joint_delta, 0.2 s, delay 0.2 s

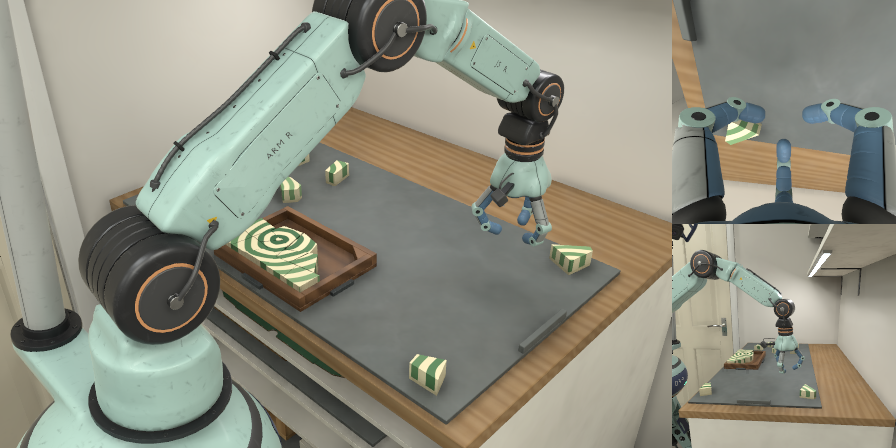R joints 7 44 75 1 54 -80, 610 -71 964, 4 0 -100, 30 95 1, 45, tips 0 -31 133, 26 15 133, -27 15 133. Torso joints 313. Base. Camera -275 -591 1592, 58 63 -52, 73 -69 -3

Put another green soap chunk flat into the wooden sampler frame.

R542646213503632310501t500500500i500500500m499500500 B500500500
